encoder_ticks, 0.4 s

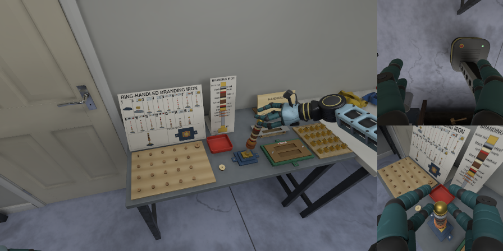R joints 39 73 -46 73 136 -53 12, 568 -404 1065, 56 63 -54, 75 -66 1, 26, tips 19 -21 131, 19 21 131, -19 19 133, -19 -18 133. L joints 85 114 -106 143 -105 76 -59, 251 369 1009, 0 0 -100, 0 -100 0, 112, tips 19 66 131, 19 -66 131, -19 -66 131, -19 66 131. Torso joints 821. Base. Head -12 45. Camera 132 -17 1524, 69 -15 -71, -21 -98 0
2487,2877,1519,2878,3590,1441,2185,26,19,-21,131,19,21,131,-19,19,133,-19,-18,133,3015,3343,845,3679,850,2917,1377,112,19,66,131,19,-66,131,-19,-66,131,-19,66,131,821,0,0,2048,1912,2559

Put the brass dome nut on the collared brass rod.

2469,2893,1519,2907,3596,1485,2202,26,19,-21,131,19,21,131,-19,6,128,-19,-5,128,3015,3343,845,3679,850,2917,1378,112,19,66,131,19,-66,131,-19,-66,131,-19,66,131,821,0,0,2048,1913,2559
